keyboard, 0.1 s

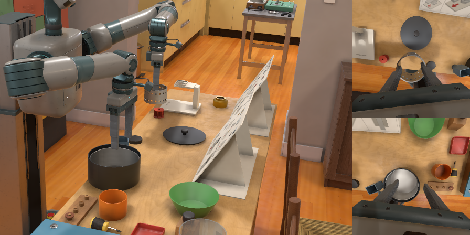R -136 669 1441, 0 100 0, -35 0 -94, 86. L -45 655 1932, 0 100 0, 1 0 -100, 65. Base. Camera 846, 2 37 93, 100 -6 0

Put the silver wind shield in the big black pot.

L> z4 B -1 -3 0.0
